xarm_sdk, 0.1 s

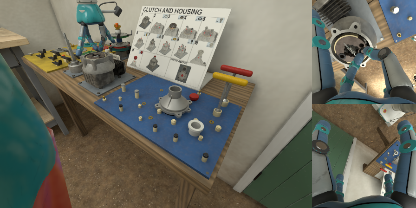R 383 -249 1301, 0 0 -100, 0 100 0, 126, tips 0 -73 123, 72 0 123, 0 72 123, -72 0 123. L 331 578 955, 0 0 -100, 40 -92 0, 4, tips 0 8 123, 85 0 117, 0 -9 123, -85 0 117. Base. Head 47 37. Camera 135 64 1091, 54 58 -61, 73 -68 0
right.set_servo_cartesian([382.7, -248.5, 1301.2, 180.0, -0.1, -180.0])
right.set_gripper_position(850)
right.move_thumb(0.0, -72.6, 123.2)
right.move_index(72.4, 0.0, 123.3)
right.move_middle(0.0, 72.4, 123.3)
right.move_ring(-72.4, 0.0, 123.3)
left.set_servo_cartesian([331.1, 578.3, 954.5, -179.9, -0.1, 23.4])
left.set_gripper_position(25)
left.move_thumb(0.0, 7.7, 123.2)
left.move_index(85.2, 0.0, 117.3)
left.move_middle(0.0, -9.4, 123.3)
left.move_ring(-85.3, 0.0, 117.3)
base.move(0.0, 0.0, 0.0)
head.move(47.2, 37.4)

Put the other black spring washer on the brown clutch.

right.set_servo_cartesian([382.7, -248.7, 1301.2, 180.0, -0.1, -180.0])
left.set_servo_cartesian([331.4, 582.9, 949.2, -179.7, -0.2, 23.4])
left.set_gripper_position(2)
left.move_thumb(0.0, 4.1, 121.4)
left.move_index(89.3, 0.0, 114.0)
left.move_middle(0.0, -3.8, 120.4)
left.move_ring(-89.3, 0.0, 113.9)
base.move(-0.3, 0.0, 0.0)
head.move(47.1, 37.4)
